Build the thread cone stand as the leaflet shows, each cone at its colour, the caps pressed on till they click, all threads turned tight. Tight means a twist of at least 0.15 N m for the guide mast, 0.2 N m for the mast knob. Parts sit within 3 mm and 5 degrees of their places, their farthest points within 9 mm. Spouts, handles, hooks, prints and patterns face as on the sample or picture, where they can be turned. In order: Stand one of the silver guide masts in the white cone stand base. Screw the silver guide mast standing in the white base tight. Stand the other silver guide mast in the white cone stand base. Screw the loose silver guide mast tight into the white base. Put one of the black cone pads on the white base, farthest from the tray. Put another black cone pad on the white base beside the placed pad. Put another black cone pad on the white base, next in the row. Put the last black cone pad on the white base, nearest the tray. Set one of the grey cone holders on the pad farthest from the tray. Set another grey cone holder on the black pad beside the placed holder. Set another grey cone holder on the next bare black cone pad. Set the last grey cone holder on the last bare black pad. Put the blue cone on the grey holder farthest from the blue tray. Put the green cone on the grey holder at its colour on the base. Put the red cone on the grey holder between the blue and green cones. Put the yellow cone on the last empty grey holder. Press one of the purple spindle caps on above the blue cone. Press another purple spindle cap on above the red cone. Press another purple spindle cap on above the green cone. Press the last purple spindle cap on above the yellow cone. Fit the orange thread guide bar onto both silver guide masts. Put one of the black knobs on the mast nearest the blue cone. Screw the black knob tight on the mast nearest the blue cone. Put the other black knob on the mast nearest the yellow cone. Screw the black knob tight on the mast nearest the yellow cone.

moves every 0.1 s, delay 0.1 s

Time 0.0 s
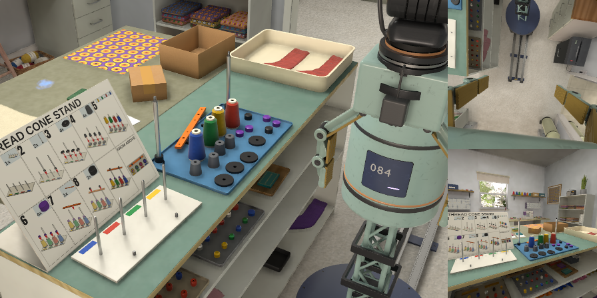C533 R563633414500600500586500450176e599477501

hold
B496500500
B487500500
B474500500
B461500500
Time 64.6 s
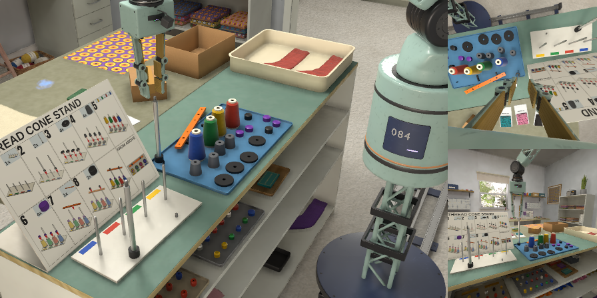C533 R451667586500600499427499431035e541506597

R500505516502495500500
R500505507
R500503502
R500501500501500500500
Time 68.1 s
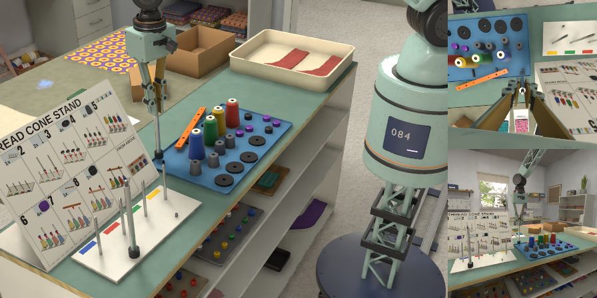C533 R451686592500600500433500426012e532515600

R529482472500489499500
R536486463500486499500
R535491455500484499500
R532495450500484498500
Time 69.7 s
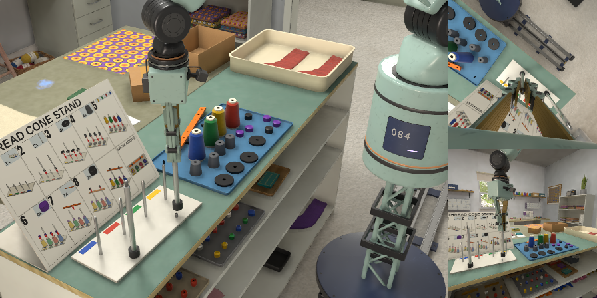C533 R470682523500600501501501400012e545514560

R499502500
hold
hold
hold
R500503500
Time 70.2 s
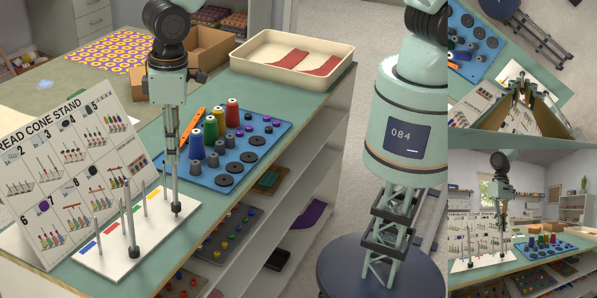C533 R470683523500600500501500400012e545514560

R500507500
R500508500
R500507500
R500506500
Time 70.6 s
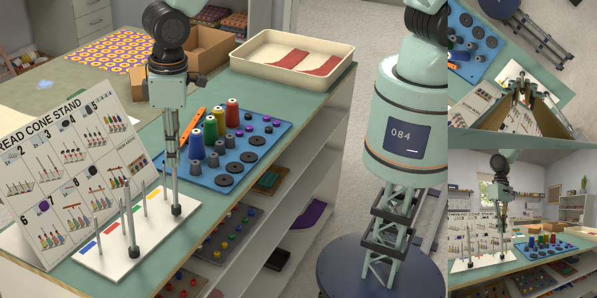C533 R470685523500600500501500400012e544515559

R500506500
R500504500
R500502500
R500502500
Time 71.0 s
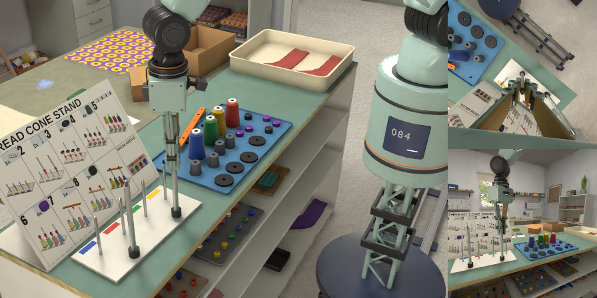C533 R470687523500600500501500400012e543517559

hold
hold
R500502500500517500500
R500502500500534500500
R500502500500541500500
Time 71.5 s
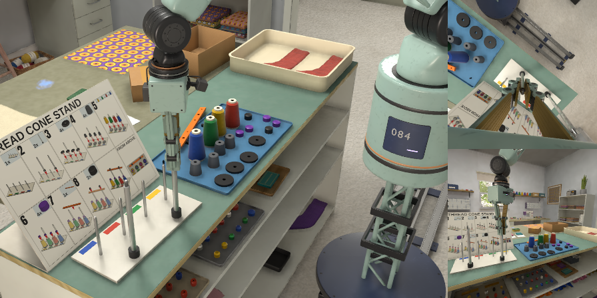C533 R470687523500600500493500400012e543517559

R500502500500541500500
R500502500500542500500
R500502500500542500500
R499502500500542500500
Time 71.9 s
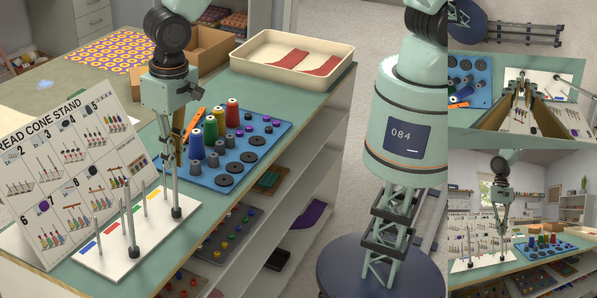C533 R470687523500600500438500422012e543517559

R499502500500542500500
R499502500500542500500
R499502499500542500500
R499502499500542500500
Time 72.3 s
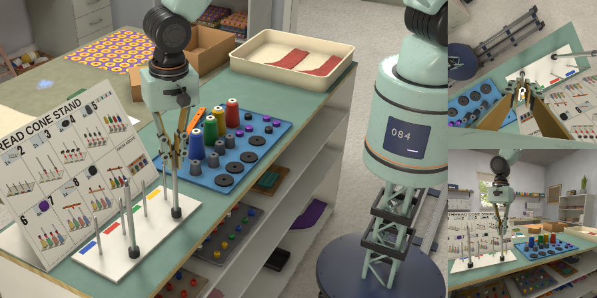C533 R470687523500600500404500471012e543517558

R499502500500542500500
R499502500500542500500
R499502500500542500500
R499502499500540500500
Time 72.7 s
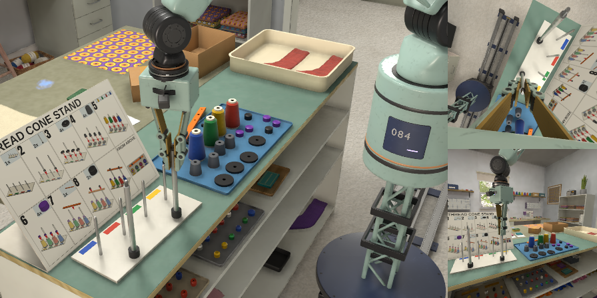C533 R470687523500600500405500530012e543517558

R499502499500535500500
R499502500499527500500
R499502500499519500500
R499502500500511500500
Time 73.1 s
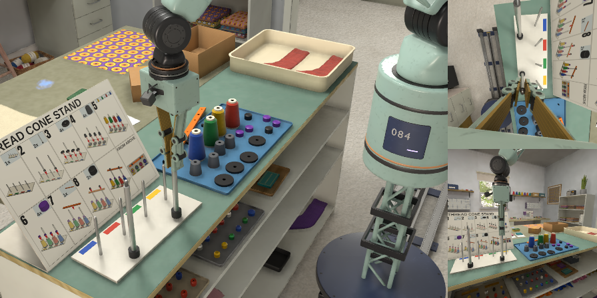C533 R470687523500600500431500572012e543517558

R499502499500505500500
hold
hold
R500500500
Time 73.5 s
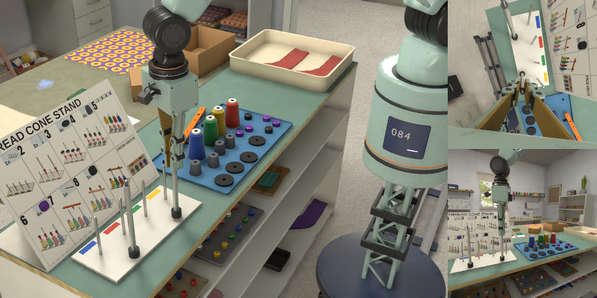C533 R470687523500600500438500579012e543517558

hold
hold
hold
R500500500500500500510
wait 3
R500501500500496500500
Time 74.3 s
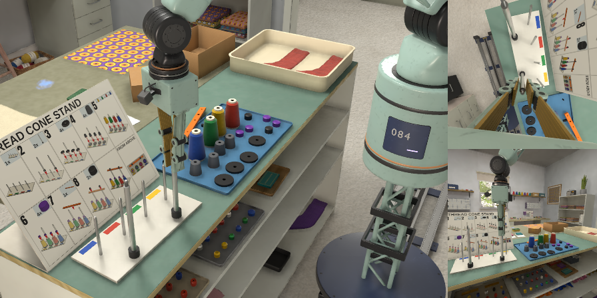C533 R470687523500600500438500579022e543517558

R499501500500482500500
R499501500500468500500
R499501500499460500500
R500501500499458500500
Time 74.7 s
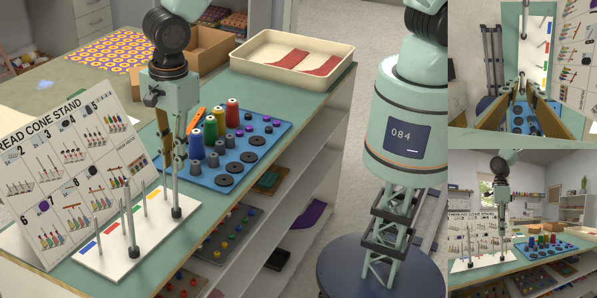C533 R470688523500600500417500556022e543517558

R500500500500457500500
R500499500500457500500
R500500500500458500500
R500500500500458500500
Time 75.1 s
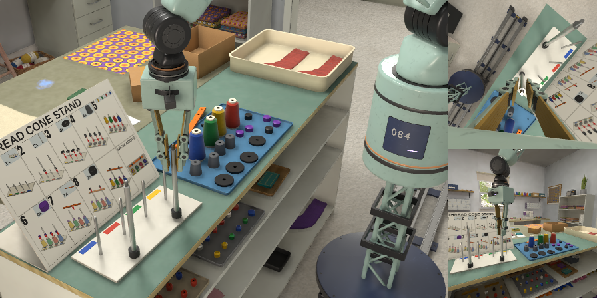C533 R470688523500600500400500497022e542517559

R500500500500457500500
R500500500500457500500
R500500500500458500500
R500500500500458500500
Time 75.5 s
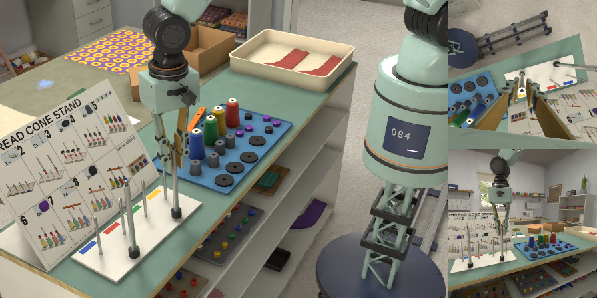C533 R470688523500600500421500439022e542517559

R500500500500458500500
R500500500500458500500
R500500500500458500500
R500500500500457500500
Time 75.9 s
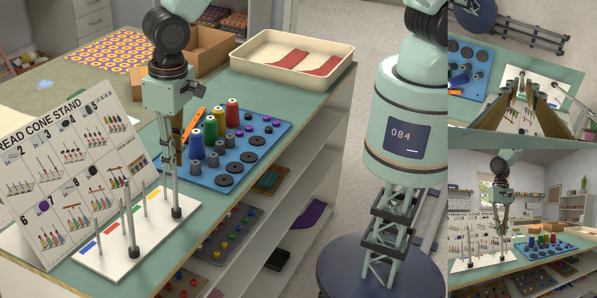C533 R470688523500600500463500407022e542517559

R500500500500457500500
R500500500500457500500
R500500500500458500500
R500500500500458500500
